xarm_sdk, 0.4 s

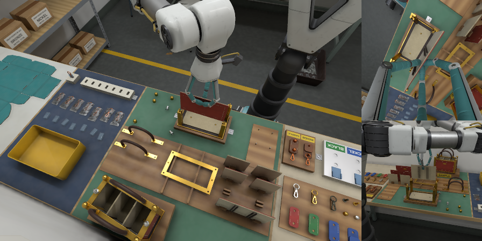R 407 -224 213, -4 -1 -100, 99 15 -4, 1, tips 0 -8 200, 5 4 199, -5 4 199. Base. Camera 773 -84 740, -44 -28 -86, -49 87 -4
arm.set_servo_cartesian([406.9, -223.9, 213.2, -177.6, 0.3, 98.7])
arm.set_gripper_position(4)
arm.move_thumb(0.0, -7.7, 199.5)
arm.move_index(5.1, 4.3, 199.1)
arm.move_middle(-4.8, 4.0, 199.3)
base.move(0.0, 0.0, 0.0)

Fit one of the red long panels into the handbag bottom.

arm.set_servo_cartesian([407.1, -221.6, 202.6, -178.4, 3.0, 99.1])
arm.set_gripper_position(12)
arm.move_thumb(-1.0, 6.3, 194.5)
arm.move_index(-4.9, -4.7, 194.1)
arm.move_middle(6.4, -7.7, 193.3)
base.move(0.0, 0.1, 0.0)
